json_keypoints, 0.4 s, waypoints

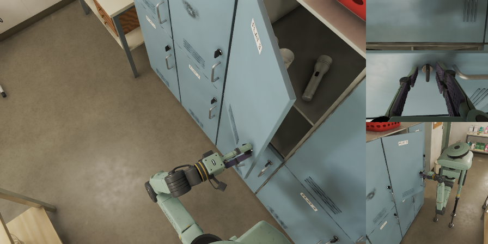R 410 -292 287, -17 -99 -4, 1 4 -100, 42. Camera 247 15 1279, 34 -19 -92, -59 -81 -5
{"arm": {"points": [430.1, -173.9, 291.5, 410.1, -293.4, 317.4, 410.4, -291.0, 255.9]}}

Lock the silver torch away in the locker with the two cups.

{"arm": {"points": [381.3, -286.2, 286.8, 371.9, -406.1, 316.8, 371.7, -405.6, 255.1]}}
